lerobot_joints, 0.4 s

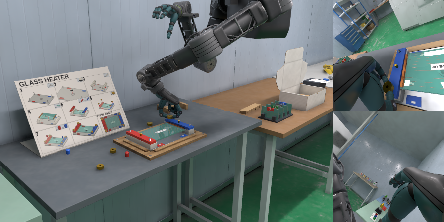R joints 10 6 -27 141 28 -64 -6, 419 41 449, 46 54 -70, 44 55 71, 96, tips 15 -12 123, 21 106 124, 4 106 125, -13 107 122. L joints 62 11 -100 68 92 -96 -143, 401 64 48, 0 0 -100, 92 -39 0, 11, tips 18 -28 107, 18 -65 109, 6 -45 62, -10 -43 56. Torso joints 527. Base. Camera 746 1420 546, -22 -92 -31, -97 24 0
{"right_j1.pos": 10.1, "right_j2.pos": 6.2, "right_j3.pos": -27.3, "right_j4.pos": 141.3, "right_j5.pos": 27.8, "right_j6.pos": -64.1, "right_j7.pos": -5.9, "right_grip.pos": 100, "right_thumb_x.pos": 15.0, "right_thumb_y.pos": -12.0, "right_thumb_z.pos": 123.1, "right_index_x.pos": 21.1, "right_index_y.pos": 105.7, "right_index_z.pos": 124.2, "right_middle_x.pos": 4.0, "right_middle_y.pos": 106.3, "right_middle_z.pos": 125.3, "right_ring_x.pos": -12.5, "right_ring_y.pos": 106.7, "right_ring_z.pos": 121.6, "left_j1.pos": 62.1, "left_j2.pos": 11.1, "left_j3.pos": -100.2, "left_j4.pos": 67.6, "left_j5.pos": 91.9, "left_j6.pos": -95.9, "left_j7.pos": -143.1, "left_grip.pos": 12, "left_thumb_x.pos": 18.3, "left_thumb_y.pos": -28.5, "left_thumb_z.pos": 107.4, "left_index_x.pos": 17.8, "left_index_y.pos": -64.6, "left_index_z.pos": 108.9, "left_middle_x.pos": 6.5, "left_middle_y.pos": -44.9, "left_middle_z.pos": 62.5, "left_ring_x.pos": -10.0, "left_ring_y.pos": -43.1, "left_ring_z.pos": 55.6, "t1.pos": 527.2, "forward.pos": 0.0, "left.pos": 0.0, "turn_left.pos": 0.0}

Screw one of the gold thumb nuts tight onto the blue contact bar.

{"right_j1.pos": 10.1, "right_j2.pos": 6.2, "right_j3.pos": -27.3, "right_j4.pos": 141.3, "right_j5.pos": 27.7, "right_j6.pos": -64.2, "right_j7.pos": -5.9, "right_grip.pos": 100, "right_thumb_x.pos": 14.9, "right_thumb_y.pos": -12.0, "right_thumb_z.pos": 123.1, "right_index_x.pos": 21.1, "right_index_y.pos": 105.6, "right_index_z.pos": 124.3, "right_middle_x.pos": 3.9, "right_middle_y.pos": 106.3, "right_middle_z.pos": 125.3, "right_ring_x.pos": -12.6, "right_ring_y.pos": 106.7, "right_ring_z.pos": 121.6, "left_j1.pos": 55.9, "left_j2.pos": 24.7, "left_j3.pos": -89.3, "left_j4.pos": 75.2, "left_j5.pos": 100.4, "left_j6.pos": -76.3, "left_j7.pos": -104.8, "left_grip.pos": 15, "left_thumb_x.pos": 18.3, "left_thumb_y.pos": -26.9, "left_thumb_z.pos": 106.1, "left_index_x.pos": 16.9, "left_index_y.pos": -67.7, "left_index_z.pos": 108.6, "left_middle_x.pos": 6.5, "left_middle_y.pos": -43.9, "left_middle_z.pos": 66.5, "left_ring_x.pos": -10.0, "left_ring_y.pos": -42.1, "left_ring_z.pos": 58.6, "t1.pos": 526.8, "forward.pos": 0.1, "left.pos": 0.0, "turn_left.pos": 0.0}
